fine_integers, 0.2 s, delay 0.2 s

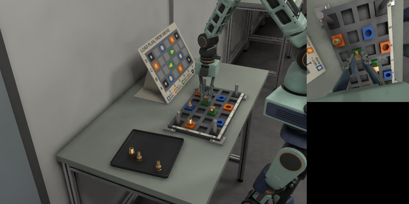R 409 93 61, -1 -1 -100, -96 -28 1, 19. Base. Camera -336 1234 871, 59 -62 -53, -74 -67 -4
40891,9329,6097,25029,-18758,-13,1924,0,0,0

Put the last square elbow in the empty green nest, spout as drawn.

40911,9328,5608,25036,-18763,-14,899,13,-18,-1
